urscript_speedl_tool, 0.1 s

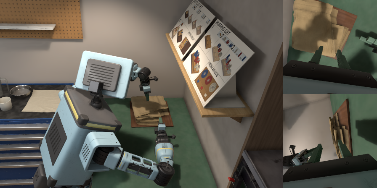R 183 1150 1348, -2 7 100, 0 100 -7, 52. L 86 1036 1500, 15 99 8, 18 5 -98, 44. Base. Camera 1241, 2 56 83, 100 -4 0

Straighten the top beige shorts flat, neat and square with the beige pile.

speedl(in_tool([-0.006, -0.001, -0.024, -0.01, 0.05, 0.00]), a=5) # right
rq_move(60) # right
speedl(in_tool([0.030, 0.074, 0.098, 0.10, -0.02, -0.02]), a=5) # left
rq_move(152) # left
set_base([0.000, 0.000, 0.00])
